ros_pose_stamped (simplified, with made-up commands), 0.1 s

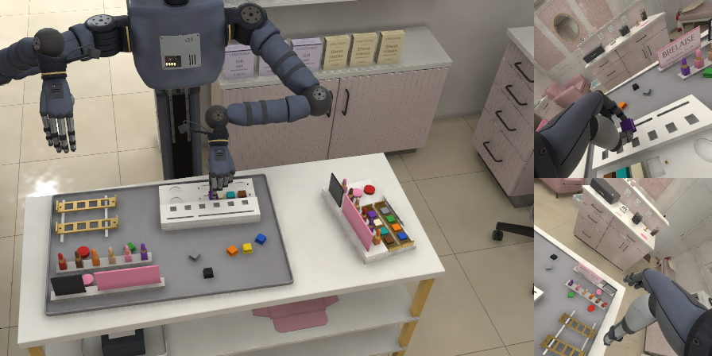R 502 -325 409, 0 0 -100, 100 0 0, 96, tips 15 -12 123, 21 106 124, 4 106 125, -13 107 122, -28 104 102. L 489 38 109, 20 -12 -97, -98 -2 -20, 10, tips 15 -29 124, 16 -63 125, 7 -45 63, -10 -41 56, -22 -41 51. Base. Camera 1764 -155 1468, -68 19 -71, 22 97 5
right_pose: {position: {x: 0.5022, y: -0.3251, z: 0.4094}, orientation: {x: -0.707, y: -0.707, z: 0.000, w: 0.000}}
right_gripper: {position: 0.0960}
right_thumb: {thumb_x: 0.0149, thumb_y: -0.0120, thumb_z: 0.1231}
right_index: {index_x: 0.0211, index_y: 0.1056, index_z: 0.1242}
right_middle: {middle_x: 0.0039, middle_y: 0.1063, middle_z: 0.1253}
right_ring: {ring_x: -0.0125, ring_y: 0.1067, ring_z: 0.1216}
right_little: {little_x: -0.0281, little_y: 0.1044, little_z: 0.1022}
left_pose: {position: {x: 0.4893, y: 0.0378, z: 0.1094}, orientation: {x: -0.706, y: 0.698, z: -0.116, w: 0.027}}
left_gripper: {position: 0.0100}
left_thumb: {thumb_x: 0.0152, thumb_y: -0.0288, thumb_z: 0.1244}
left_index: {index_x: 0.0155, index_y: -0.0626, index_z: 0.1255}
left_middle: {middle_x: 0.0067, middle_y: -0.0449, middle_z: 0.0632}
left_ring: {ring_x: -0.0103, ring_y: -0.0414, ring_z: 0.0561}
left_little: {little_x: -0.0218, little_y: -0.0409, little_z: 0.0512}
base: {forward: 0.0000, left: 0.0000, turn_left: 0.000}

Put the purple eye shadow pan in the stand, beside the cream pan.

right_pose: {position: {x: 0.5022, y: -0.3252, z: 0.4091}, orientation: {x: -0.707, y: -0.707, z: 0.000, w: 0.000}}
left_pose: {position: {x: 0.4425, y: 0.0315, z: 0.0923}, orientation: {x: -0.680, y: 0.723, z: -0.117, w: 0.036}}
left_gripper: {position: 0.0000}
left_thumb: {thumb_x: 0.0172, thumb_y: -0.0408, thumb_z: 0.1204}
left_index: {index_x: 0.0174, index_y: -0.0497, index_z: 0.1216}
left_middle: {middle_x: 0.0067, middle_y: -0.0450, middle_z: 0.0631}
left_ring: {ring_x: -0.0102, ring_y: -0.0434, ring_z: 0.0553}
left_little: {little_x: -0.0217, little_y: -0.0419, little_z: 0.0503}
